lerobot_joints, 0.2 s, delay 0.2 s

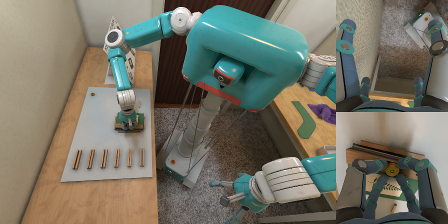R joints 32 60 -58 106 60 -75 137, 374 -335 53, 1 0 -100, 5 -100 0, 24, tips 0 -19 123, 20 0 122, 0 18 122, -19 0 122. L joints 97 46 -94 83 -74 76 -37, 518 180 298, 0 0 -100, 0 -100 0, 126, tips 0 73 123, 73 0 123, 0 -73 123, -73 0 123. Torso joints 607. Base. Camera 714 -18 793, -57 -20 -79, -48 87 13
{"right_j1.pos": 32.5, "right_j2.pos": 60.4, "right_j3.pos": -58.1, "right_j4.pos": 105.7, "right_j5.pos": 60.1, "right_j6.pos": -74.6, "right_j7.pos": 136.8, "right_grip.pos": 19, "right_thumb_x.pos": 0.0, "right_thumb_y.pos": -19.3, "right_thumb_z.pos": 122.6, "right_index_x.pos": 20.3, "right_index_y.pos": 0.0, "right_index_z.pos": 122.2, "right_middle_x.pos": 0.0, "right_middle_y.pos": 18.4, "right_middle_z.pos": 122.3, "right_ring_x.pos": -19.0, "right_ring_y.pos": 0.0, "right_ring_z.pos": 122.2, "left_j1.pos": 97.0, "left_j2.pos": 46.3, "left_j3.pos": -94.4, "left_j4.pos": 83.5, "left_j5.pos": -73.5, "left_j6.pos": 75.9, "left_j7.pos": -37.1, "left_grip.pos": 100, "left_thumb_x.pos": 0.0, "left_thumb_y.pos": 72.7, "left_thumb_z.pos": 123.1, "left_index_x.pos": 72.8, "left_index_y.pos": 0.0, "left_index_z.pos": 123.1, "left_middle_x.pos": 0.0, "left_middle_y.pos": -72.8, "left_middle_z.pos": 123.1, "left_ring_x.pos": -72.8, "left_ring_y.pos": 0.0, "left_ring_z.pos": 123.1, "t1.pos": 607.0, "forward.pos": 0.0, "left.pos": 0.0, "turn_left.pos": 0.0}

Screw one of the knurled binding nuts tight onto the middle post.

{"right_j1.pos": 38.3, "right_j2.pos": 63.0, "right_j3.pos": -66.3, "right_j4.pos": 105.9, "right_j5.pos": 62.8, "right_j6.pos": -69.7, "right_j7.pos": 89.8, "right_grip.pos": 22, "right_thumb_x.pos": 0.0, "right_thumb_y.pos": -21.3, "right_thumb_z.pos": 123.6, "right_index_x.pos": 20.7, "right_index_y.pos": 0.0, "right_index_z.pos": 122.3, "right_middle_x.pos": 0.0, "right_middle_y.pos": 21.0, "right_middle_z.pos": 123.3, "right_ring_x.pos": -21.2, "right_ring_y.pos": 0.0, "right_ring_z.pos": 123.2, "left_j1.pos": 97.1, "left_j2.pos": 46.3, "left_j3.pos": -94.4, "left_j4.pos": 83.5, "left_j5.pos": -73.5, "left_j6.pos": 75.9, "left_j7.pos": -37.1, "left_grip.pos": 100, "left_thumb_x.pos": 0.0, "left_thumb_y.pos": 72.7, "left_thumb_z.pos": 123.1, "left_index_x.pos": 72.8, "left_index_y.pos": 0.0, "left_index_z.pos": 123.1, "left_middle_x.pos": 0.0, "left_middle_y.pos": -72.8, "left_middle_z.pos": 123.1, "left_ring_x.pos": -72.8, "left_ring_y.pos": 0.0, "left_ring_z.pos": 123.1, "t1.pos": 606.1, "forward.pos": 0.1, "left.pos": 0.0, "turn_left.pos": 0.0}
